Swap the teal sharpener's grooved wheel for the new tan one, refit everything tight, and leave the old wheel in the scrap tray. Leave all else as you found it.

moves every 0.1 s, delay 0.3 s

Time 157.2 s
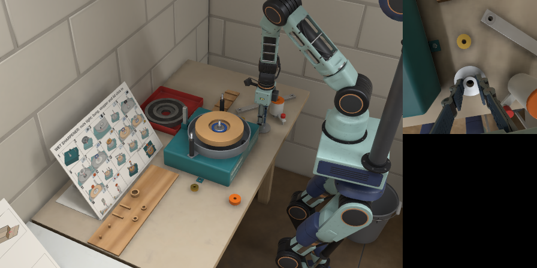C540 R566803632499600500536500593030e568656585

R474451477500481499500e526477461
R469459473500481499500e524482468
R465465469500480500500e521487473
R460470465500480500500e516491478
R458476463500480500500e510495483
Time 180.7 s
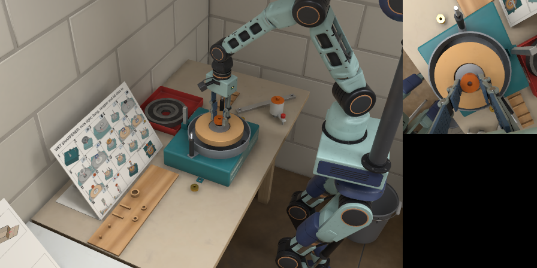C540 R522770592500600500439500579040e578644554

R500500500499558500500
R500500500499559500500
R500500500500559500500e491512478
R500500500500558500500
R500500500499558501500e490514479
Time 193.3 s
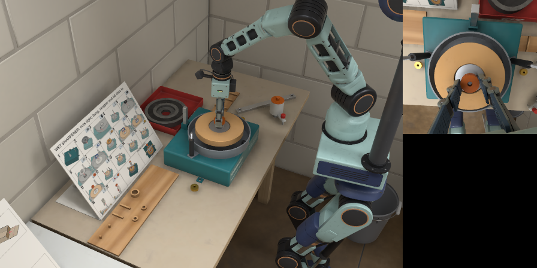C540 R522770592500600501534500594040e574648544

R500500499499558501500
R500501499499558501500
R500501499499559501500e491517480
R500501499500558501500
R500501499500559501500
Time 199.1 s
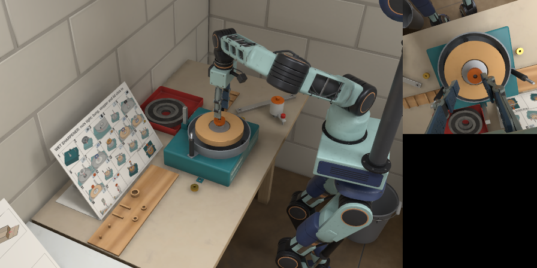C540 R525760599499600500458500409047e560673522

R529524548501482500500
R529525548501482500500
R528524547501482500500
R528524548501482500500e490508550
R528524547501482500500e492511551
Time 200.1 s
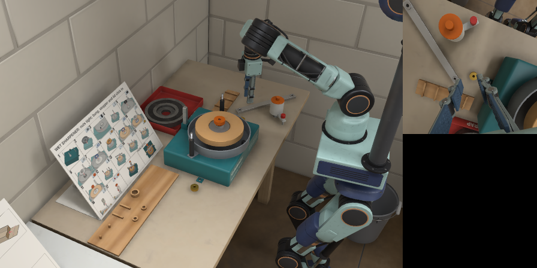C540 R556786651500600499523499403036e548677576

R512524520
R505519510501498500500
R500509503
R500503500
hold
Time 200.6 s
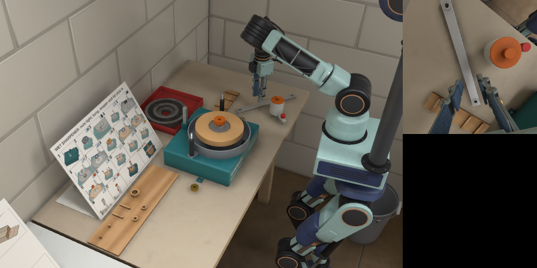C540 R566799668500600499540499408036e550686594

hold
R499510500
R498519501
R498521501
R499517500
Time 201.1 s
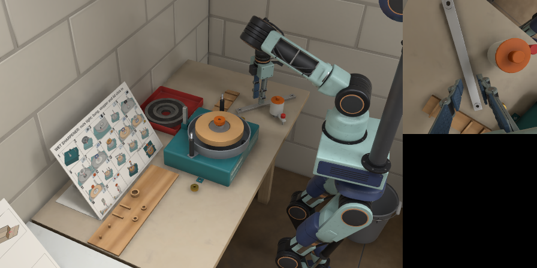C540 R566801668500600500541500409036e549687595

R500510500
hold
hold
R500499500500500501464
hold
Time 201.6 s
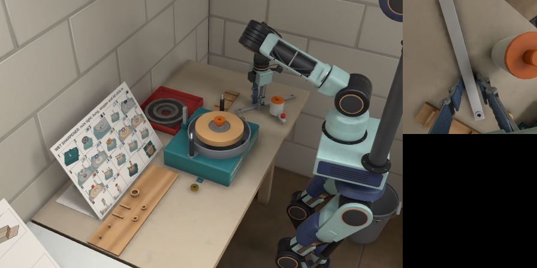C540 R566809668500600500541500409036e549691597

hold
hold
hold
hold
hold
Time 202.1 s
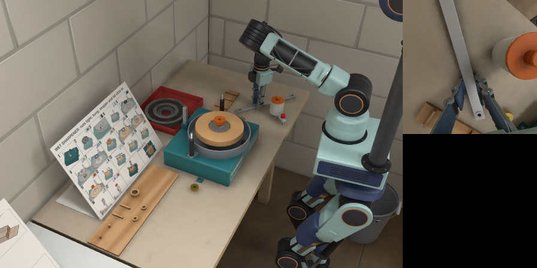C540 R566809668499600500541500409024e549690598

hold
R500495500
R500489500
R500480499e499492491
R499474499500500499500
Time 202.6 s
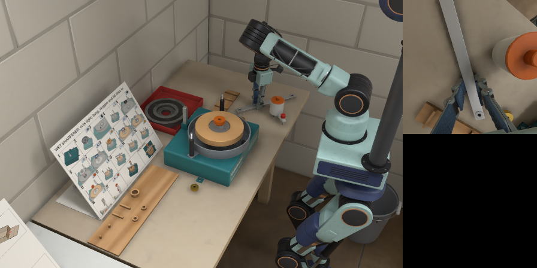C540 R566809668499600500541500409023e549690597

R498469497500499499500
R497465496500498499500
R495463494500497499500
R493463492500497500500
R491463489500496500500e504481479
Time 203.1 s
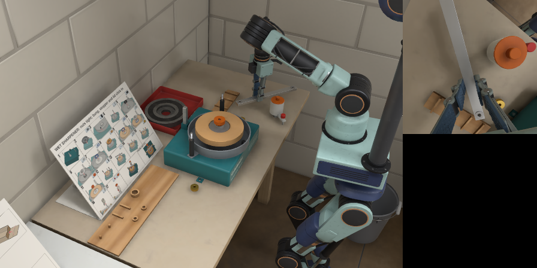C540 R565794667499600500542500409023e550682592

R489464487500495499500
R485465483499494499500
R483467481499494500500
R480468478500493500500
R478470475500492500500e505486470
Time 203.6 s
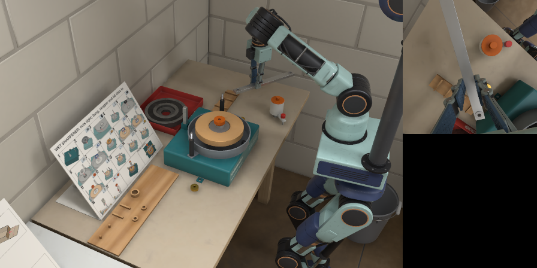C540 R559775661500600500549500413023e553671580

R476473473500492500500
R475476472500491500500
R474479470500491500500
R473481468499491499500
R473484469499490499500
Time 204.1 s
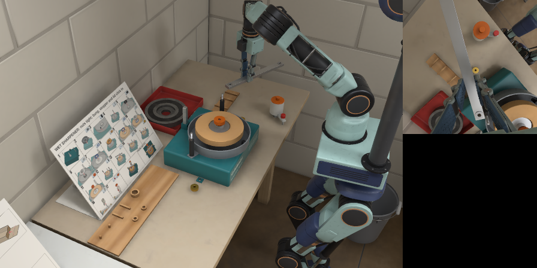C540 R547759647499600501562501421023e557662563

R472486469500490500500e506496476
R472487467500490500500e506498475
R471489467500491500500e506498478
R471491467499491500500e505498481
R471492467499490500500e505499482
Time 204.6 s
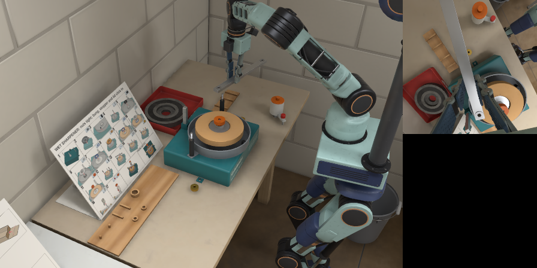C540 R533751629500600500575500434023e561659549

R471493466500490500500e504501482
R471495466500491500500e504502483
R471498466500491500500e502504485
R471502467500491501500e500505486
R473508470500493501500
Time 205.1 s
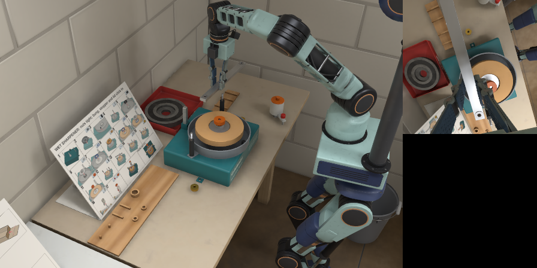C540 R517747611500600500586500448023e563659539

R478515474500496500500
R484521481
R490523489
R495520495500501501500
R498514498500502501500
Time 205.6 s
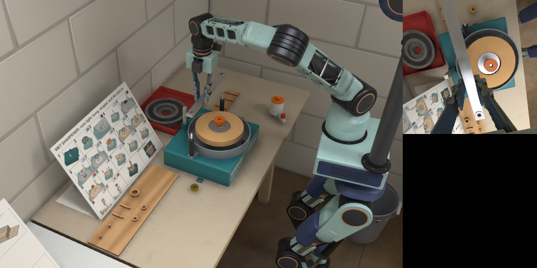C540 R504753596500600500591500457023e561664533

R500507500
hold
hold
hold
R503499493
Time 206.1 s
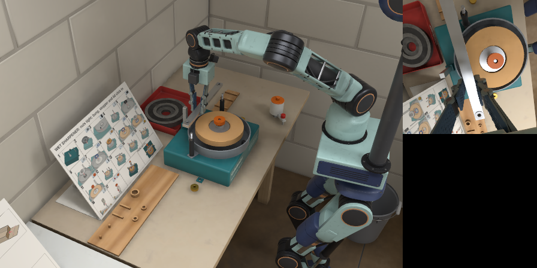C540 R502760595499600500590500456023e559666532

R506499487e507499488
R508499483
R507499484501500499500
R505501489
R503503494
R501505498
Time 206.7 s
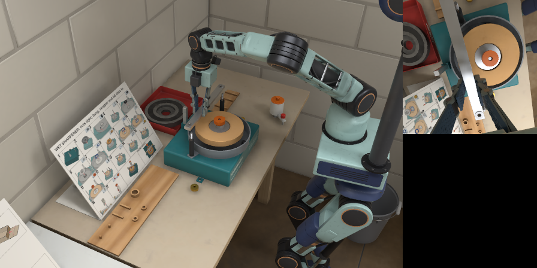C540 R505760589499600500590501456023e563665527

R500505500
R500505500
R501504500
R501503500
hold
